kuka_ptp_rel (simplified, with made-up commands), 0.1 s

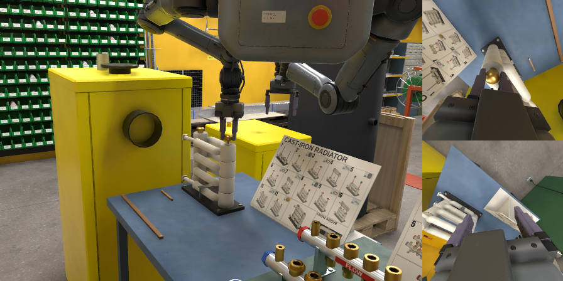R joints 30 -12 -28 79 11 -111 20, 535 6 347, 0 0 -100, 0 -100 0, 94. L joints 84 40 -115 120 -66 -17 -16, 344 184 281, -1 0 -100, 5 100 0, 31. Torso joints 681. Base. Camera -940 15 608, 95 17 -26, 18 -98 3

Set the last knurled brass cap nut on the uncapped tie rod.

L: PTP_REL {A1 -0.22, A2 -0.17, A3 -0.07, A4 -0.16, A5 0.15, A6 -0.19, A7 0.00}
L: GRIP(0.0)
